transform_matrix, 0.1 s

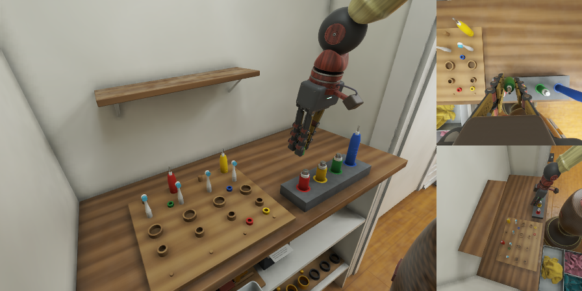R 477 19 145, 21 -3 -98, -18 -98 -1, 24. Base. Camera 220 510 432, 70 -54 -47, -64 -76 -7
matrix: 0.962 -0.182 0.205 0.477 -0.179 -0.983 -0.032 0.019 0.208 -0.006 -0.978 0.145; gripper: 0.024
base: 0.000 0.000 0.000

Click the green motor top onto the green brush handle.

matrix: 0.964 -0.182 0.196 0.446 -0.178 -0.983 -0.037 -0.031 0.200 0.001 -0.980 0.146; gripper: 0.000
